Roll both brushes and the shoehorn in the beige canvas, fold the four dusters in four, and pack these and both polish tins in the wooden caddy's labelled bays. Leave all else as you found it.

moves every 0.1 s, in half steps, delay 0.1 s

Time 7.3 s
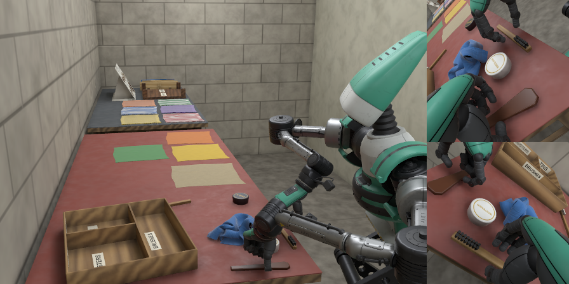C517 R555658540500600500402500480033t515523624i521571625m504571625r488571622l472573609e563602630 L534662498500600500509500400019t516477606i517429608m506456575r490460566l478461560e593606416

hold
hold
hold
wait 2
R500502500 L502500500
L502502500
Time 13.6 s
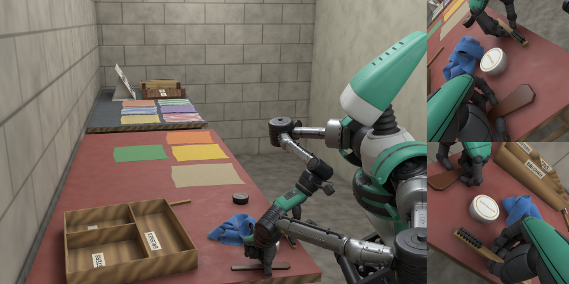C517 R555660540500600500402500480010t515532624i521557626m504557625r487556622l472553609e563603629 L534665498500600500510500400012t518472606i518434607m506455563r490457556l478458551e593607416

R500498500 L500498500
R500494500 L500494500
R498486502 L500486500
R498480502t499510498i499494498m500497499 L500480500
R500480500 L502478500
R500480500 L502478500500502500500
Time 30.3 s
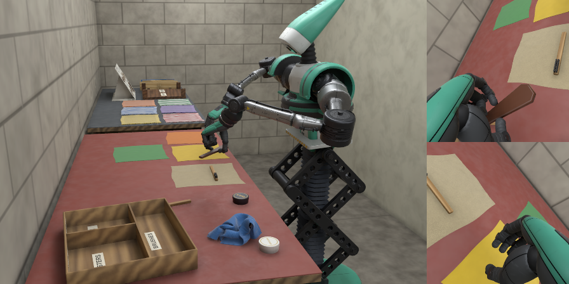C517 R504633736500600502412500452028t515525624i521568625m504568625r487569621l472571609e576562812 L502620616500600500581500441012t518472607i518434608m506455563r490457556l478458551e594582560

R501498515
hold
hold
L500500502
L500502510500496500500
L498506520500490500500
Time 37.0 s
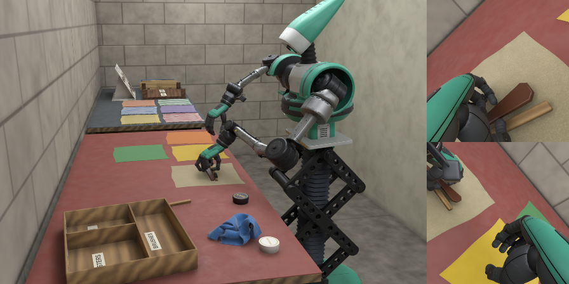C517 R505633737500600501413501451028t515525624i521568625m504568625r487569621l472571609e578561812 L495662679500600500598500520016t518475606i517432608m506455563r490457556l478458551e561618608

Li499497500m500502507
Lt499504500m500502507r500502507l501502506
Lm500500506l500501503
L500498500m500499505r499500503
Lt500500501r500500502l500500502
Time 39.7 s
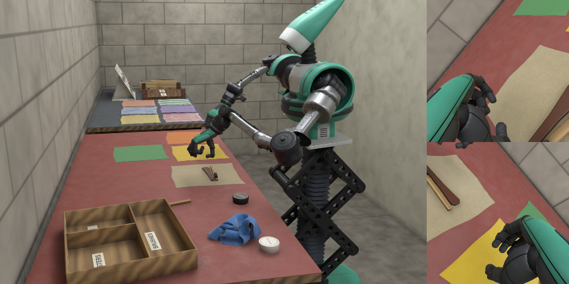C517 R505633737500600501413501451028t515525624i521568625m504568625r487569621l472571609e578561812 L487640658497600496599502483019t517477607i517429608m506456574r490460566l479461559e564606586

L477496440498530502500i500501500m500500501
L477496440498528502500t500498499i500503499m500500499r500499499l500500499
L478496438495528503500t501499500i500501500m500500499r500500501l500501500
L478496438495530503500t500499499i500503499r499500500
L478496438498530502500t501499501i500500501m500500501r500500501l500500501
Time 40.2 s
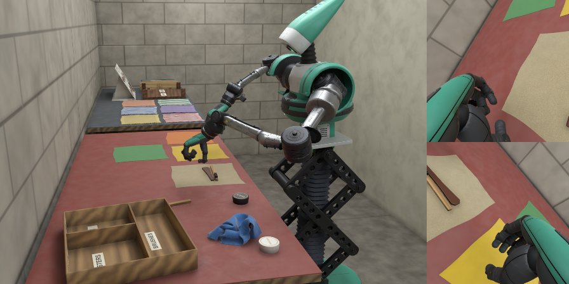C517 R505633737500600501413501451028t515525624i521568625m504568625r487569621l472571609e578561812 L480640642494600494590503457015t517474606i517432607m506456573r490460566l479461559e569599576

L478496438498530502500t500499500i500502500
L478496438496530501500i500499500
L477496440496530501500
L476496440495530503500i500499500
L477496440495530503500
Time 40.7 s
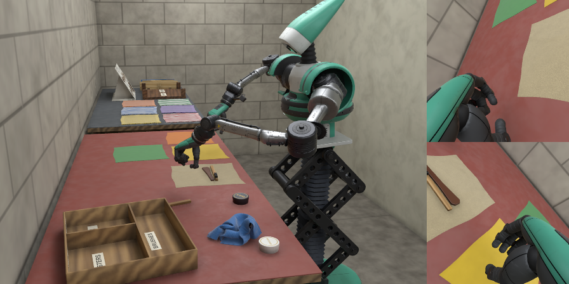C517 R505633737500600501413501451028t515525624i521568625m504568625r487569621l472571609e578561812 L474639625490599493574503433014t517473606i517432607m506456574r490460566l479461560e570594573

L479498441496530501500
L480498447496532501500
L483502454495532503500
L484504458495528503500
L482508458496524501500
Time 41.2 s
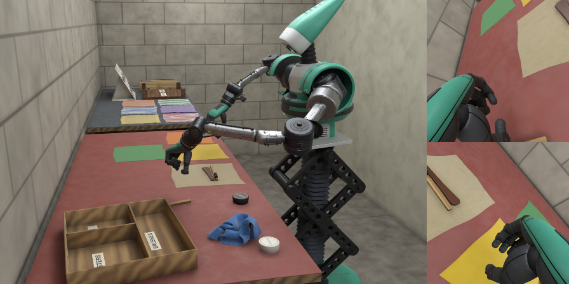C517 R505633737500600501413501451028t515525624i521568625m504568625r487569621l472571609e578561812 L468639611486599493552501415014t517473606i517432607m506456574r490460566l479461560e566592575

L479518453498516502500
L475532450
L475544452498502500500
L477554461
L481550472
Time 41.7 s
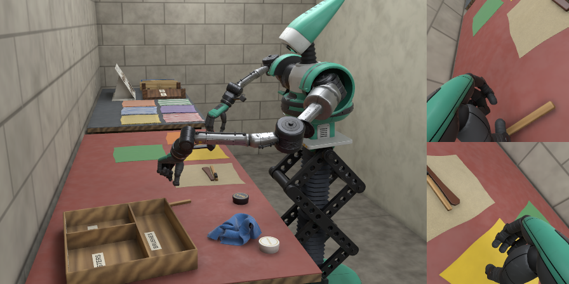C517 R505633737500600501413501451028t515525624i521568625m504568625r487569621l472571609e578561812 L461647598485599493543501410014t517473606i517432607m506456574r490460566l479461560e558593582

L486536481
L492520488
L497508493
hold
hold
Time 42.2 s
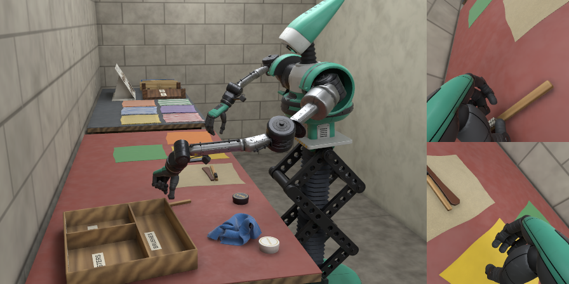C517 R505633737500600501413501451028t515525624i521568625m504568625r487569621l472571609e578561812 L458654594484599493543500410014t517473606i517432607m506456574r490460566l479461560e555594586

hold
L500504502
L499508504
L499514506
L497520504
L497522504500498500500
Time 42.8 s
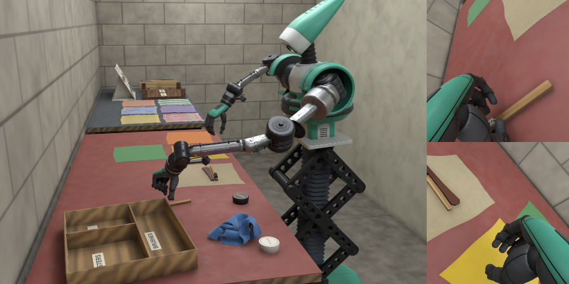C517 R505633737500600501413501451028t515525624i521568625m504568625r487569621l472571609e578561812 L458656595485599493543500410014t517473606i517432607m506456574r490460566l479461560e554595587

L499522504
L500522502
L500520502
L500516500
L500510500
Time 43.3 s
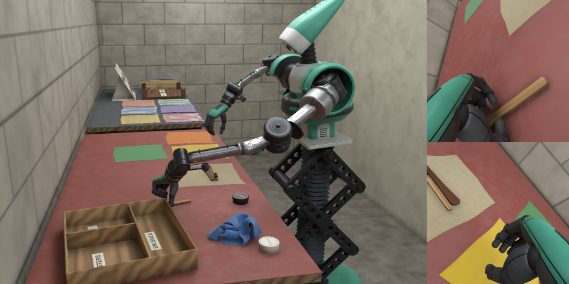C517 R505633737500600501413501451028t515525624i521568625m504568625r487569621l472571609e578561812 L458662596485599493544500410014t517473606i517432607m506456574r490460566l479461560e553596590

L500504500
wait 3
L500500500
hold
L500502500
hold
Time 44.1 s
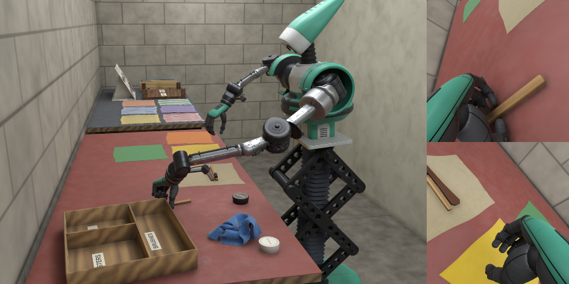C517 R505633737500600501413501451028t515525624i521568625m504568625r487569621l472571609e578561812 L458664596485599493544500410014t517473606i517432607m506456574r490460566l479461560e552596590

L500502500
L498502500
L498502500
L500502500
hold
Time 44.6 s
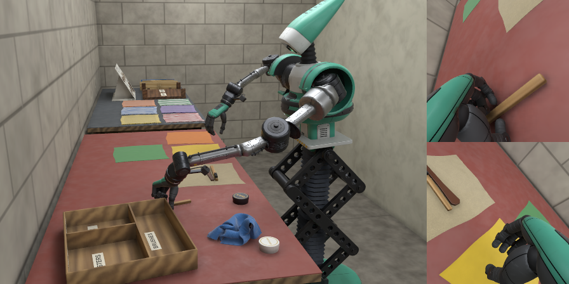C517 R505633737500600501413501451028t515525624i521568625m504568625r487569621l472571609e578561812 L458665596485599493544500410014t517473606i517432607m506456574r490460566l479461560e552596591

L500502500
hold
L500502498i500500501
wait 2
Lt500495501i500504501
Lt500495500
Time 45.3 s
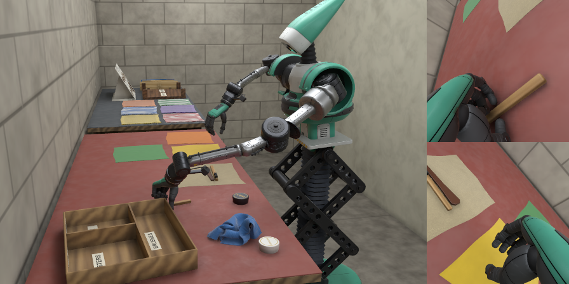C517 R505633737500600501413501451028t515525624i521568625m504568625r487569621l472571609e578561812 L458665596484599493544500410013t517472606i517433607m506456574r490460566l479461560e551596592

Li500505500
Li501505500
Li500505500
Lt500499500i500504500
Lt500498500i500504500
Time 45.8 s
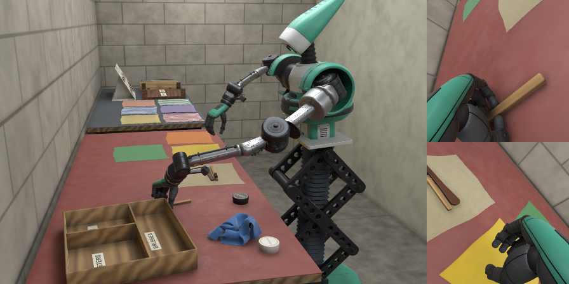C517 R505633737500600501413501451028t515525624i521568625m504568625r487569621l472571609e578561812 L458665596484599493544500410005t517468606i518440607m506456574r490460566l479461560e551596592

Lt500497500i500504500
Lt501500500i500501500
Lt501498499i501502499m500500498r500500498l500500498
Lt501496498i501503498m500500497r500500497l501500497
Lm500500497
Lt500496498i500504498m500500497r500500497l501499497
Lm500500497r500500497
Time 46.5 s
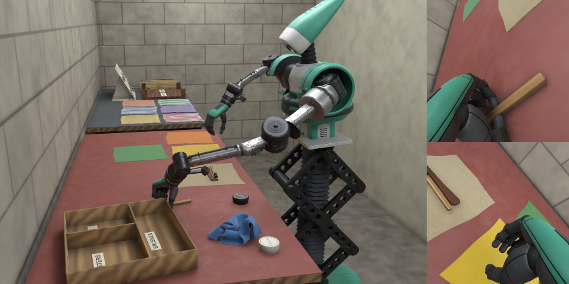C517 R505633737500600501413501451028t515525624i521568625m504568625r487569621l472571609e578561812 L458665596484599493544500410003t518466606i519441607m506456571r490460563l479461557e551596592

Lm500500497r500500497l500500498
L500502500i501504499m500500497r500500497l500500498
hold
Lm500500497r500499497l500499498
hold
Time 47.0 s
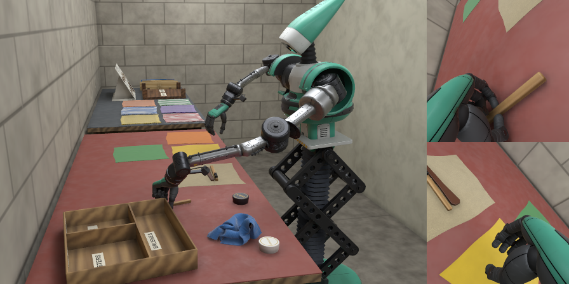C517 R505633737500600501413501451028t515525624i521568625m504568625r487569621l472571609e578561812 L458665596484599493544500410003t518466606i519441607m506456566r491460559l479460553e551596592

Lm500500497l500499498
Lm500499498r499499498
hold
hold
Lm500499499r500498499l500499499
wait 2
L500498500
L502494500
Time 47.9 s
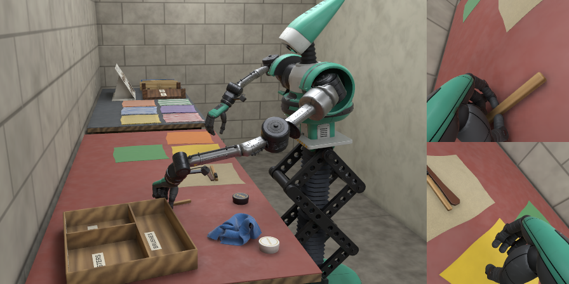C517 R505633737500600501413501451028t515525624i521568625m504568625r487569621l472571609e578561812 L458665596484599493544500410004t518466606i519441607m506454563r490457556l478458551e552596591

L502488502
L501484504t500498499m500501501r500500501l500501501
L501480504t500499500i500502499m500501502r500501502l501501502
L501478504m500501504r500501503l501501503
L501478504r500501503
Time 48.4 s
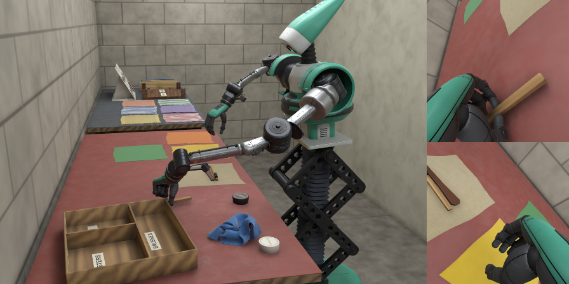C517 R505633737500600501413501451028t515525624i521568625m504568625r487569621l472571609e578561812 L458661596485599493544500410003t517466606i519441608m506455564r490457557l478459552e554596589

L501478504500502500500m500500503l500501502
L502478502
L501478504
L501478504
L501478504
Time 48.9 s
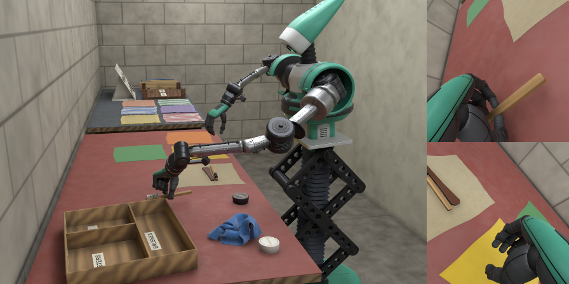C517 R505633737500600501413501451028t515525624i521568625m504568625r487569621l472571609e578561812 L458655598485599493543500410003t517467606i518441608m506456567r490458560l478460554e555595586

L502480502
L502482502
L501484504
L502488502
hold
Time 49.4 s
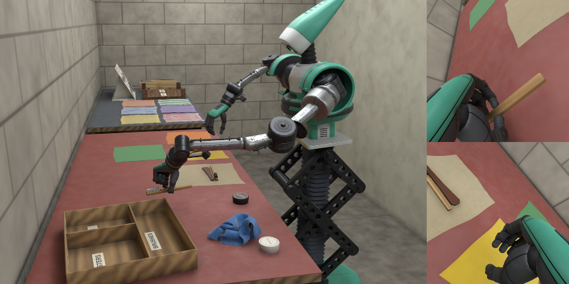C517 R505633737500600501413501451028t515525624i521568625m504568625r487569621l472571609e578561812 L459650598485599493543500410003t517467606i518441608m506456567r490458560l478460554e556594584

L500498500
hold
hold
L504496509498496500500
L508490522498490500500
L515484536500484500500
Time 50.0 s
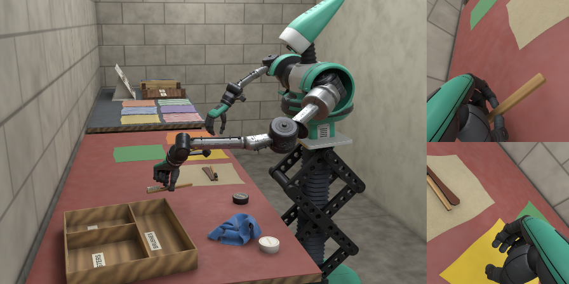C517 R504633737500600501413501451028t515525624i521568625m504568625r487569621l472571609e578561812 L459649600485598491546499411003t517467606i518441608m506456567r490458560l478460554e558595583

L521478549502480502500
L523476556502478502500
L523476558500478500500e525494477
L525478558500478500500t500498499i500503498
L527482559502478500500i500504498m500500499
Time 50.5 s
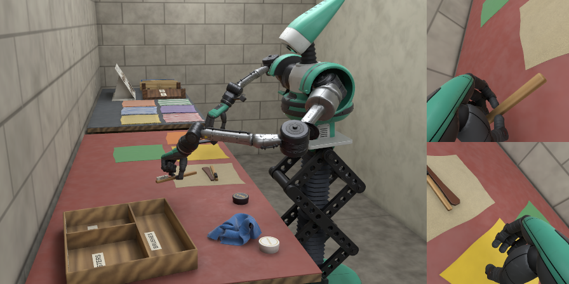C517 R505633737500600501413501451028t515525624i521568625m504568625r487569621l472571609e578561812 L466643615486598488563500423003t517467606i518441608m506456567r490458560l478460554e566595576

L528488555502480500500t500497499i501504498m500500498r500500499l501499499
L525490550500478500500r500500498l500499498
L522494541500476498500t500496498i501505498m500500497
L521498537502476498500r500499498l500499498
L521500537500474500500
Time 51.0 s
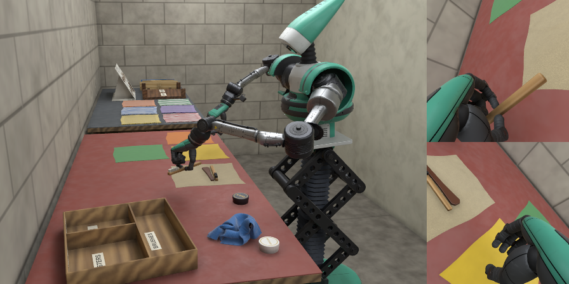C517 R505633737500600501413501451028t515525624i521568625m504568625r487569621l472571609e578561812 L473641628489598486578500438003t517467606i519441608m506456564r490458558l478459552e569596575

L523500539500474500500
L524500542500474500500
L528502544500474500500
L527502546500474500500
L527502546500474500500
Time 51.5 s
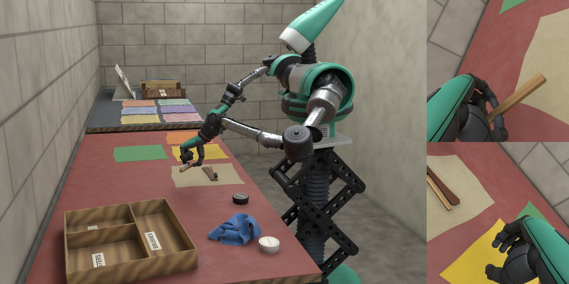C517 R505633737500600501413501451028t515525624i521568625m504568625r487569621l472571609e578561812 L480641639493598484591500459003t517467606i518441608m506456564r490457557l478458551e568601578

L527502546500474500500
L528502544500474500500
L528502544500476500500
L528502544500476500500m500499499r499500499e479516532
L526502544500474500500t500497499m500499500e478514536
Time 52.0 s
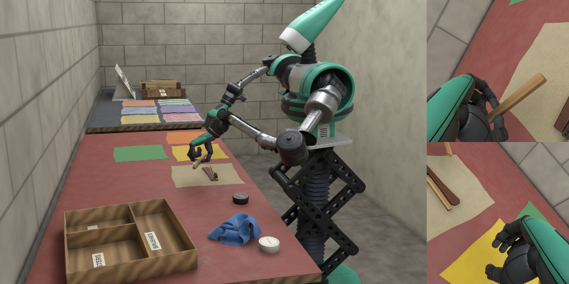C517 R505633737500600501413501451028t515525624i521568625m504568625r487569621l472571609e578561812 L487642651496598483598501482003t517467606i518441608m506455563r490457557l478458551e564606586

L524502542500474500500
L523504539500474500500m500500501r500500501
L521506535498474498500i500504498m500501501l501501501
L516506530498474498500t500498499i500503498m500501502r500501502l501501502
L514508529500476500500m500501503r500501502
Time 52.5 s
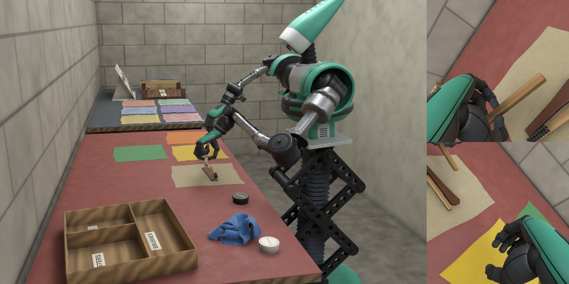C517 R505633737500600501413501451028t515525624i521568625m504568625r487569621l472571609e578560812 L494643661501598482600500507003t517467606i518442608m506456565r490458558l479459552e559611598

L517514538500486500500r500501502l500501502
L519522549500494500500m500500502
L513534548
L502542539
L499538526
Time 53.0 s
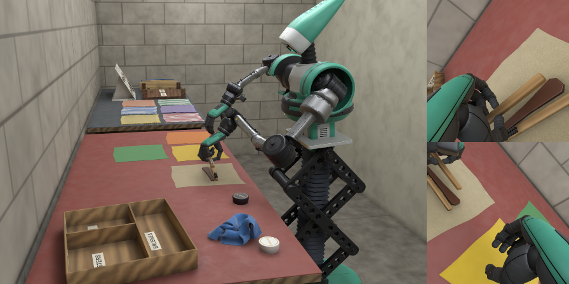C517 R505633737500600501413501451028t515525624i521568625m504568625r487569621l472571609e578560812 L497650672503598482599500515003t517467606i518441608m506456567r490459560l478460554e558616608

L499526516
L498512508
hold
hold
L500504498
L500508500
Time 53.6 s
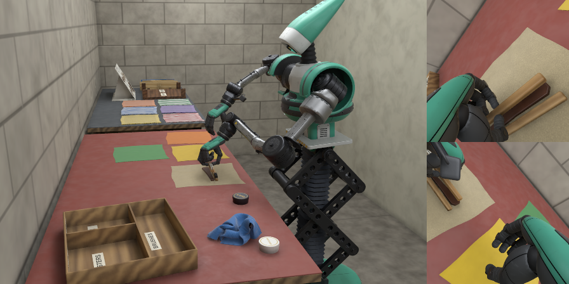C517 R505633737500600501413501451028t515525624i521568625m504568625r487569621l472571609e578560812 L497654675502598482599500514003t517467606i518441608m506456567r490459560l478460554e558617610

L498514500e498498498
L498518500
L498520498
L500520500
L500516500
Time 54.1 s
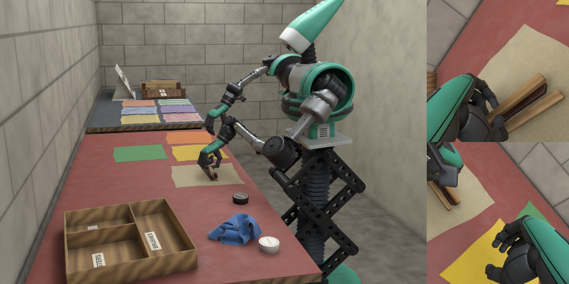C517 R505633737500600501413501451028t515525624i521568625m504568625r487569621l472571609e578560812 L496659675503598482599500514003t517467606i518441608m506456567r490459560l478460554e559617610

L500510500
hold
hold
L500500500
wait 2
L500500500
L500502500
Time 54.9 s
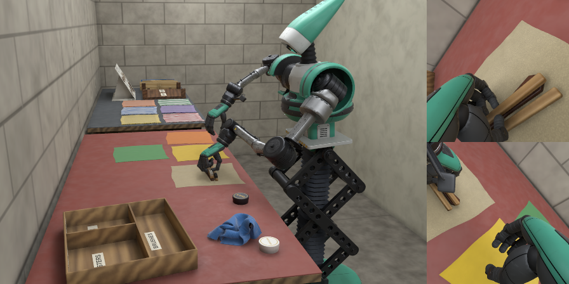C517 R505633737500600501413501451028t515525624i521568625m504568625r487569621l472571609e578560812 L496661675502598482599500514003t517467606i518441608m506456567r490459560l478460554e559618610

L500504500
L500504500
L500504500
L500504500
L500500500
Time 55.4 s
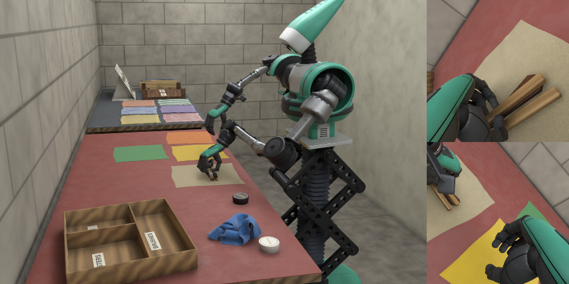C517 R505633737500600501413501451028t515525624i521568625m504568625r487569621l472571609e578560812 L496662675502598482599500514003t517466606i518441608m506456567r490459560l478460554e560618610

hold
hold
hold
hold
hold
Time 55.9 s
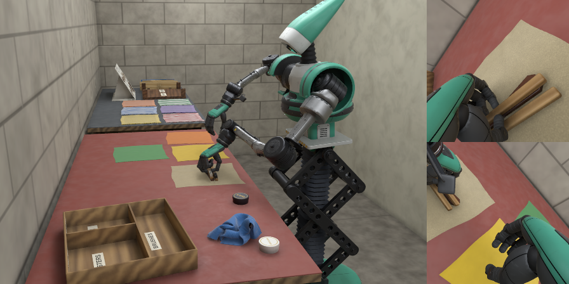C517 R505633737500600501413501451028t515525624i521568625m504568625r487569621l472571609e578560812 L496662675502598482599500514003t517466606i518441608m506456567r490459560l478460554e560618610

hold
L500500498t500499500i500502499
Lt500499500i500501500
Lt500501500i500499500
L500498500t500502500i500498500
Lt500503500i500498500
Lt500503500i500497500
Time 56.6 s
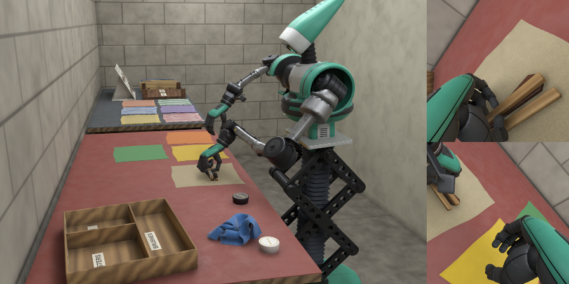C517 R505633737500600501413501451028t515525624i521568625m504568625r487569621l472571609e578560812 L496661674502598482599500514005t517468606i518439608m506456567r490459560l478460554e560618610

Lt500505500i499495500m500500502r500500502l500500502
Lt500503500m500501504r500501504
Li499497500m500501505r500501505
Lm500500504r500501503l501500502
Lr500500502
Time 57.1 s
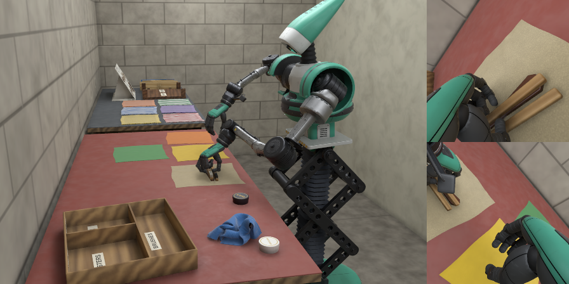C517 R505633737500600501413501451028t515525624i521568625m504568625r487569621l472571609e578560812 L496661674502598482599500514012t517473606i517434608m506457572r490460564l478460556e560618610

Lm500500502r500500502
Lm500500501l500500502
L500498500
hold
Ll501501501
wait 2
L502488500
L502476500
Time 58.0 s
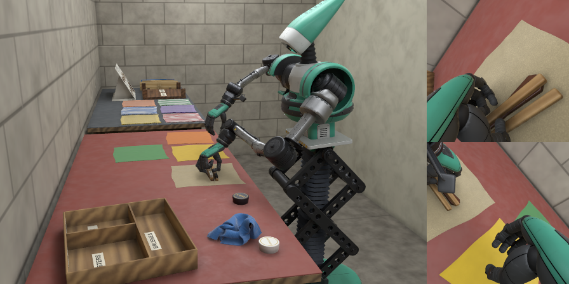C517 R505633737500600501413501451028t515525624i521568625m504568625r487569621l472571609e578560812 L496660675502598482599500514012t517473606i517434608m506457574r490460566l479461560e559618610

L500460498
L501450496
L506446489
L513448478502502500500
L522458464506508499500
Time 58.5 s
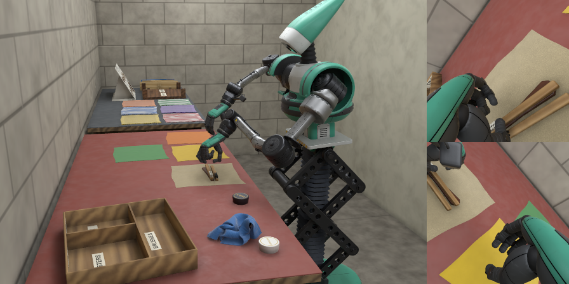C517 R505633737500600501413501451028t515525624i521568625m504568625r487569621l472571609e578560812 L497648672502598483599501514012t517473606i517434608m506457574r490460566l479461560e558616607

L528468453510514500500
L531476449512516500500e540486424
L531480447510514500500e542482425
L531484447510514500500e549480428
L529484447511514498500
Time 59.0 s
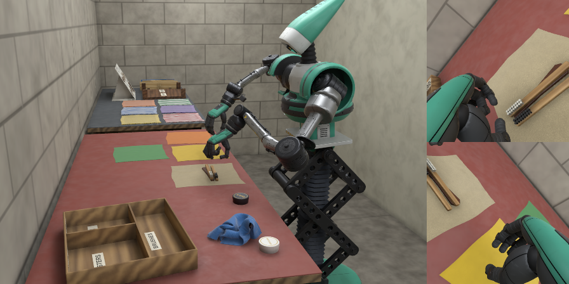C517 R505633737500600501413501451028t515525624i521568625m504568625r487569621l472571609e578561812 L505641659500600493600500500012t517473606i517434608m506457574r490460566l479461560e569612587

L529484449509512498500
L528486453508512500500
L522488464506510499500
L513492476504506499500
L506496489
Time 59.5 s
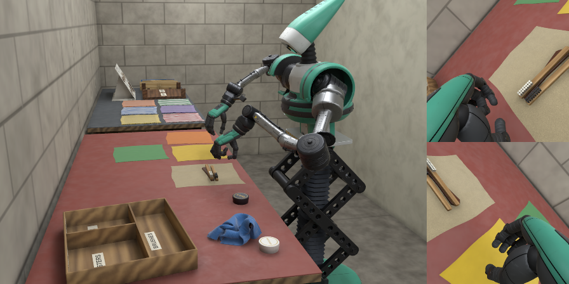C517 R505633737500600501413501451028t515525624i521568625m504568625r487569621l472571609e578561812 L512638648500600500600500491012t517473606i517434608m506457574r490460566l479461560e582605574

L501498496502500500500
L500500500
hold
hold
Lt501503505i499496506m500500505r500500501
Lt501513514i498484515m499498520r500502512l500501504
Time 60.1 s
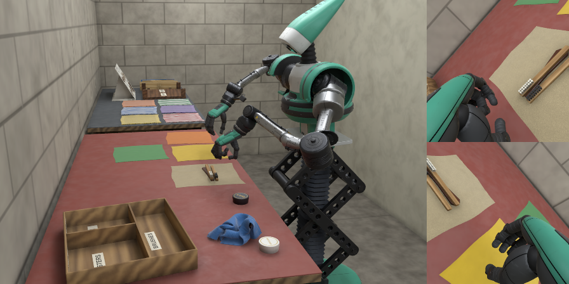C517 R505633737500600501413501451028t515525624i521568625m504568625r487569621l472571609e578561812 L512638647500600501600500491014t517473607i517433610m506457575r490460567l479461560e583604573

Lt501525518i500470516m498478542r498491538l501500525
Lt499533511i502467508m498445544r495457553l497477545
Lt499527503i503480501m499447529r496433540l491443540
Lt497515499i505491499m500463508l492441518
Lt498506499m500482500r502476500l495460497
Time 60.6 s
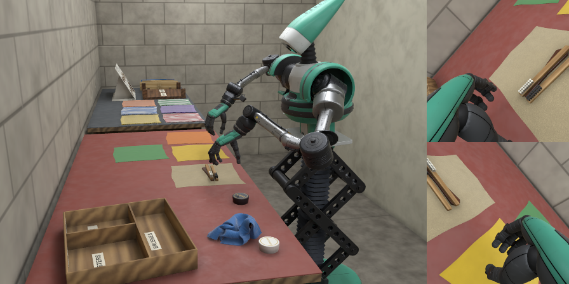C517 R505633737500600501413501451028t515525624i521568625m504568625r487569621l472571609e578561812 L512638647500600501600500491096t517511623i519395624m504403626r486402624l472413609e582604573

Lr502491498l500484493
Ll501492496
B499500500
B493496500
B484490499
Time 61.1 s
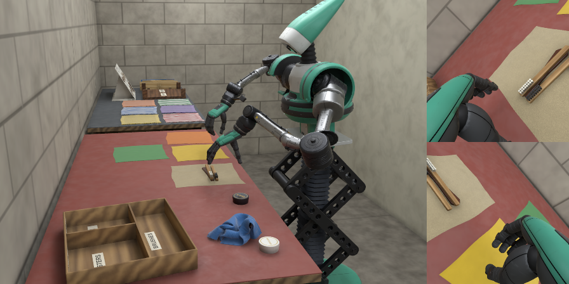C517 R505633738501600501413501451028t515525624i521568625m504568625r487569621l472571609e579561813 L512638648500600501600500491096t515512623i521396625m504394625r488393622l472396602e583604574

B476485499
B475485499
B481489499
hold
hold
